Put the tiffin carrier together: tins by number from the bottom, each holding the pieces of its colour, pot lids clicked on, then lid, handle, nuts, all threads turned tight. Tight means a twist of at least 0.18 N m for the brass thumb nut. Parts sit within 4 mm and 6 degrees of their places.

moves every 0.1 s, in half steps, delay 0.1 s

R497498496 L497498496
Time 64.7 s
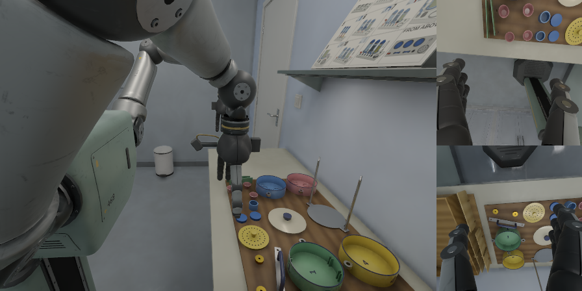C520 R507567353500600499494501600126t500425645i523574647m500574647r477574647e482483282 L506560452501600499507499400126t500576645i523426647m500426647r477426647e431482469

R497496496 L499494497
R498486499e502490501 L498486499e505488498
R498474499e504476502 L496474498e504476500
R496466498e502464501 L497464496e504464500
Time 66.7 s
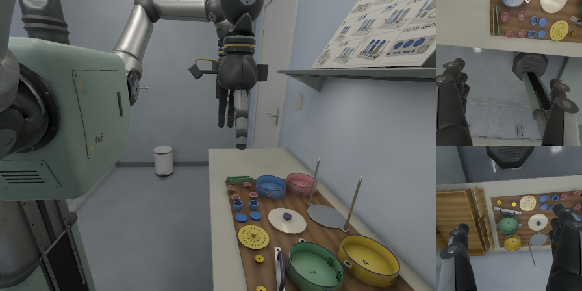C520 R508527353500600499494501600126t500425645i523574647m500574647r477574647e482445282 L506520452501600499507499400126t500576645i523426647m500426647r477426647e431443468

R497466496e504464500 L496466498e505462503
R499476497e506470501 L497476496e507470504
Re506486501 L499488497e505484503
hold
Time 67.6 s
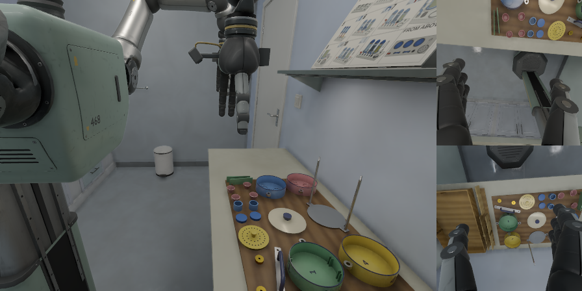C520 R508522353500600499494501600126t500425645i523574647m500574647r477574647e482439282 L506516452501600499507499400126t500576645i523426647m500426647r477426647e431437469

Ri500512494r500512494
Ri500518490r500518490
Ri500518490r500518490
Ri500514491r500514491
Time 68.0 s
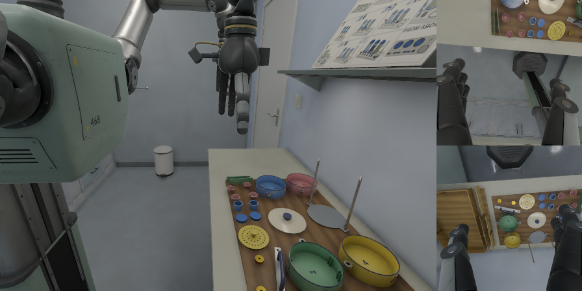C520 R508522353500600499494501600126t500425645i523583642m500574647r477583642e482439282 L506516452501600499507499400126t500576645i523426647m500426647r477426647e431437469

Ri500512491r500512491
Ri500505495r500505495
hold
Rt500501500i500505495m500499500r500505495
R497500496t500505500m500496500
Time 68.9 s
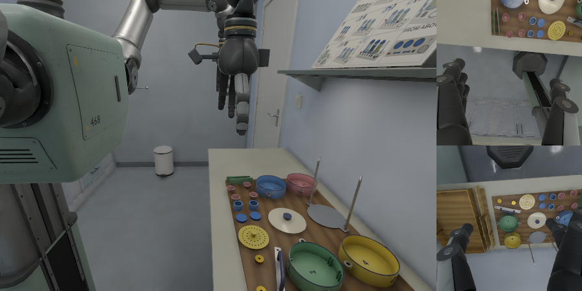C520 R508523353500600499494501600110t500435645i523598633m500562647r477598633e483439282 L506515452501600499507499400126t500576645i523426647m500426647r477426647e431437469

R497500496t500507499m500490499
Rt500506499m500489499
Rt500506500m500489500
Rt500507500m500489500 B501501505
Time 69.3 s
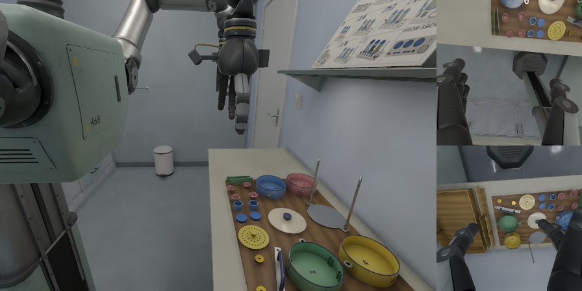C520 R507523353500600499494501600091t500442645i523598633m500551646r477598633e483439282 L506515452501600499507499400126t500576645i523426647m500426647r477426647e431437469

Rt500508500m500489500 B503504513
Rt500509500m500488500 B506507522
Rt500509500m500495500 B508509530
Rt500509500m500495500 B510511538
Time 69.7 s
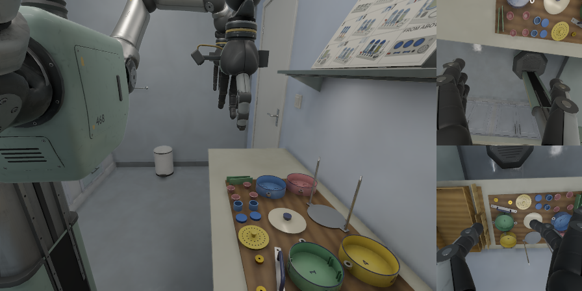C520 R509523362500600499488500599069t500451645i523598633m500538647r477598633e489439290 L502515460501600500513500401126t500576645i523426647m500426647r477426647e426437473

Rt500509500m500496500 B512513546
Rt500509500 B514516553
Rt500504500m500498500 B514517558
Rt500508499i500503497m500485497r500503497 B515519564
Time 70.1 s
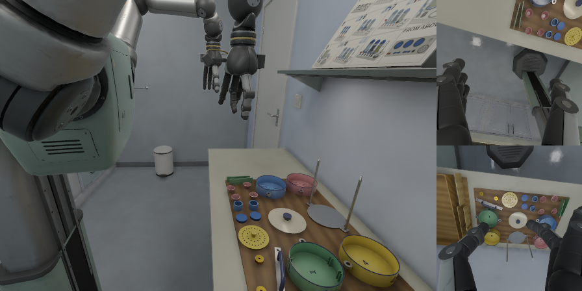C520 R512523382500600499474501597057t500459645i523598633m500535647r477598633e500439305 L491515479501600500526500403126t500576645i523426647m500426647r477426647e416437480

Rt500501500i500505496m500499500r500505496 B517521570
Rt500504500 B518522574
Ri500504496m500507501r500504496 B519523577
Rt500502500i500503497r500503497 B519524579
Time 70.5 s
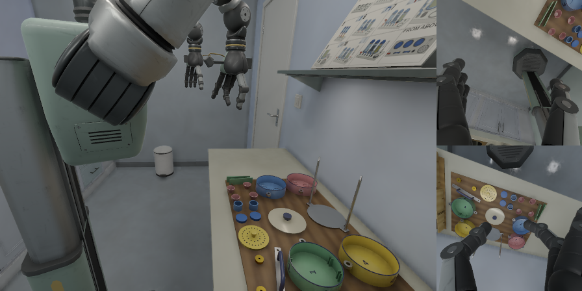C520 R509523419500600499451501587051t500463645i523600631m500532646r477600631e517439345 L465516508501600500549499413126t500576645i523426647m500426647r477426647e390437491

Ri500503497r500503497 B520525581
Ri500503498r500503498 B520525582
B519524579
Ri500503497r500503497 B519523579
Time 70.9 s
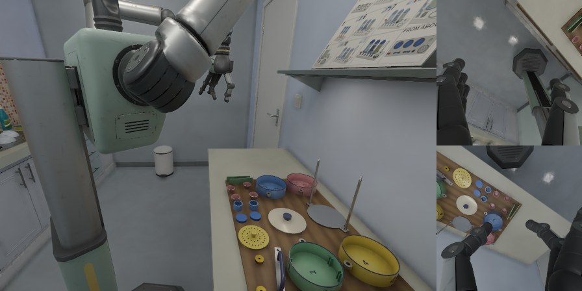C520 R497523455500600499431501573052t500464645i523601631m500534646r477601631e524439385 L432516530501600500569499428126t500576645i523426647m500426647r477426647e363437495

Ri500502498r500502498 B518522576
B518522574
B517521569
B516519563
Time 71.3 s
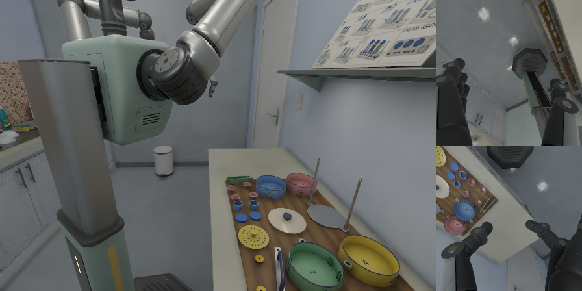C520 R481523481500600499418501557052t500464645i523603629m500534646r477603629e522439413 L403515541501600500582499443126t500576645i523426647m500426647r477426647e345437494

B514517558
B513515552
B511513545
B509511536
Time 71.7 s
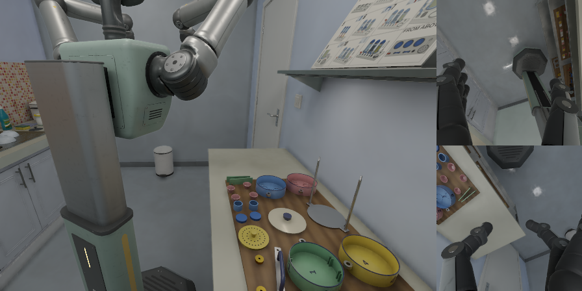C520 R463523500501600499409501542052t500464645i523603629m500534646r477603629e515439442 L376516546501600500591499458126t500576645i523426647m500426647r477426647e326437489

B507508529
R502498496 B505506521
B503503512
hold
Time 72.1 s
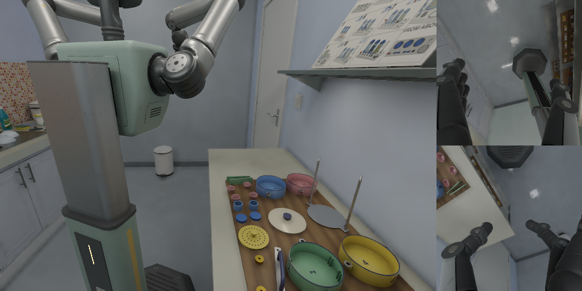C520 R454523508501600499406501535052t500464645i523603629m500534646r477603629e509439456 L363516547501600500594499466126t500576645i523426647m500426647r477426647e317437485

hold
hold
hold
hold
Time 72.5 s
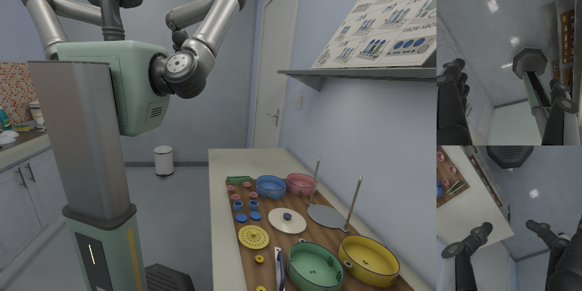C520 R455522508500600499406501535052t500464645i523603629m500534646r477603629e509439456 L363515546501600500594500466126t500576645i523426647m500426647r477426647e317437485

hold
hold
R502502496
R503504495501498503500
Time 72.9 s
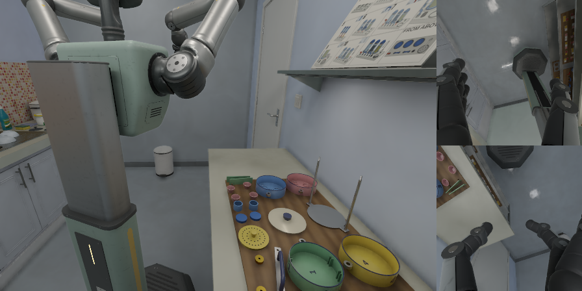C520 R454523508501600499406501535052t500464645i523603629m500534646r477603629e509439457 L363516547501600500594499466126t500576645i523426647m500426647r477426647e317437485

R503508495499498506500
R500512496498498508500e520524514
R499516497498498508500e524530519
R498520499500496509500e529534518
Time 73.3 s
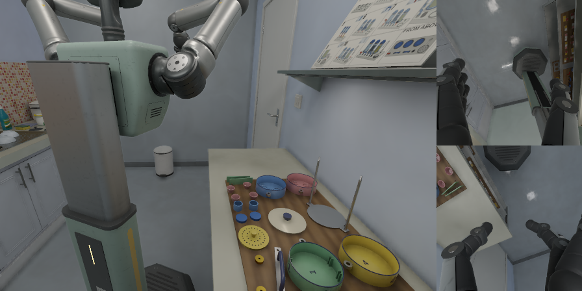C520 R454526508495600498406496533052t500464645i523603629m500534646r477603629e513443459 L363515546501600500594499466126t500576645i523426647m500426647r477426647e317437485

R497522496499496511500e531538518
R498524495498498513500e537544516
R500526496499498515500e541550516
R502530496501498516500e544558515
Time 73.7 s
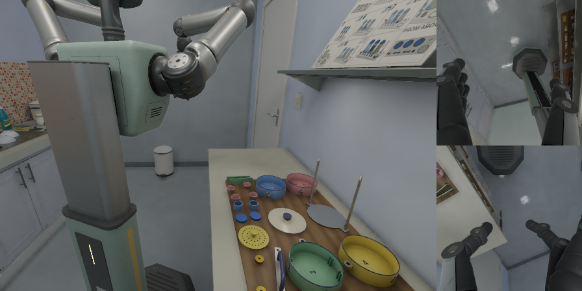C520 R453530508488599497406489531052t500464645i523603629m500534646r477603629e519450461 L363515547501600500594499466126t500576645i523426647m500426647r477426647e317437485

R503532495501498516500e543564512
R503534495500500518500e545568508
R504536495500502518500e547574505
R507540495500502518500e547580500
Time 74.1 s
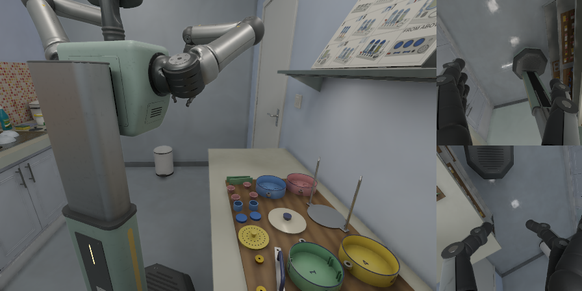C520 R453538508475597497408477531052t500464645i523603629m500534646r477603629e529463464 L363515547501600500594499466126t500576645i523426647m500426647r477426647e317437485

R510540494500504518500e546582493
R515542492502508519500e545586484
R520546492503510517500e544588477
R524546492502510514500e540586473
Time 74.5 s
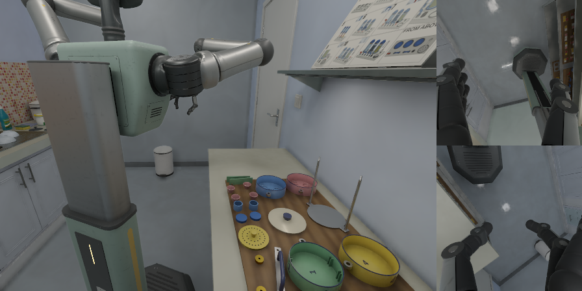C520 R455547507462592499413465534052t500464645i523603629m500534646r477603629e539481462 L363515547501600500594499466126t500576645i523426647m500426647r477426647e317437485

R528550489501512512500e538588467
R531552486501514512500e536586458
R536554482502516510500e533580447
R542556478501518507500e529572441
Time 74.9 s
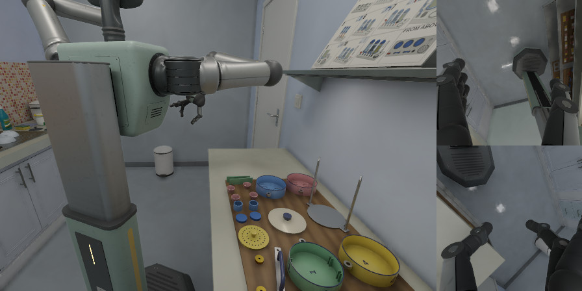C520 R461559505453588503420456542052t500464645i523603629m500534646r477603629e548500455 L363515547501600500594499466126t500576645i523426647m500426647r477426647e317437485

R544558474501518503500e524564438
R548560470500518500500e520564432
R551560465499518497500e516556430
R552558461498518495500e513544428
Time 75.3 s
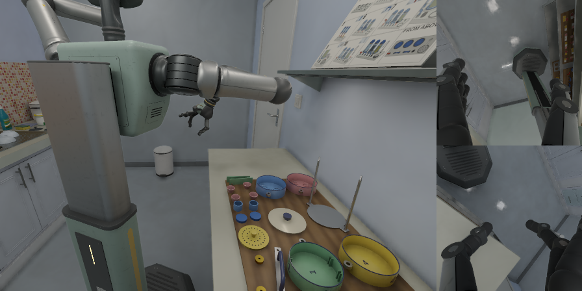C520 R471572499453587510428455552052t500464645i523603629m500534646r477603629e554515440 L363515546501600500594499466126t500576645i523426647m500426647r477426647e317437485

R555558456497518492500e512534426
R557556452497516492500e508522428
R557552448496516489500e506518429
R556546445495514487500e503512435
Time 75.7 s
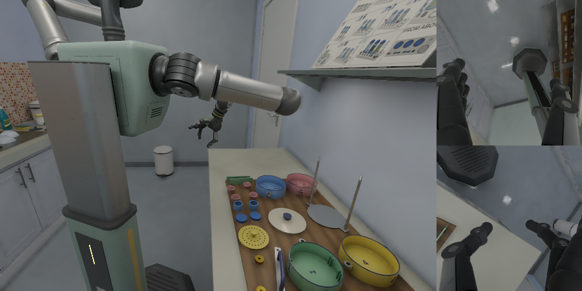C520 R486587488460591514434461564052t500464645i523603629m500534646r477603629e557524419 L363515546501600500594499466126t500576645i523426647m500426647r477426647e317437485

R555544442494512484500e502506436
R553540441494510484500e499496446
R549534441494508484500e499490451
R548528443493508483500e501490452
